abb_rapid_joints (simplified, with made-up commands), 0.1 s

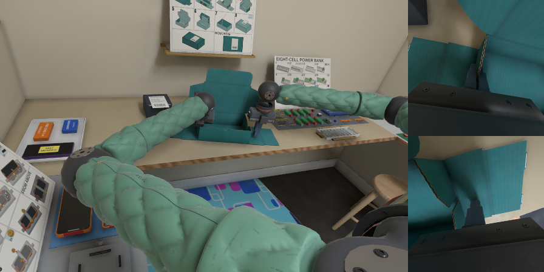R joints 69 59 -78 109 -103 87 -102, 725 -342 27, 0 0 -100, -50 -87 0, 0. L joints 70 19 -81 88 47 -64 43, 894 -131 20, 49 -28 -82, -50 -87 0, 2. Torso joints 607. Base. Camera 122 426 600, 66 -51 -56, -54 -83 13
T_ROB_R: MoveAbsJ [68.8,59.3,-78.0,108.6,-102.6,87.1,-101.8], v10, fine, tool0;
T_ROB_R: g_MoveTo 0.0;
T_ROB_L: MoveAbsJ [69.6,18.6,-81.3,88.2,47.4,-64.2,43.2], v10, fine, tool0;
T_ROB_L: g_MoveTo 2.4;
Set_torso [607.1];
Set_base [0.0,0.0,0.0];

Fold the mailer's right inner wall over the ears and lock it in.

T_ROB_R: MoveAbsJ [68.3,64.3,-77.1,109.9,-101.3,86.6,-105.4], v300, fine, tool0;
T_ROB_L: MoveAbsJ [69.0,18.6,-81.6,87.9,46.6,-63.4,43.4], v80, fine, tool0;
T_ROB_L: g_MoveTo 0.0;
Set_torso [606.3];
Set_base [0.0,-0.1,0.0];
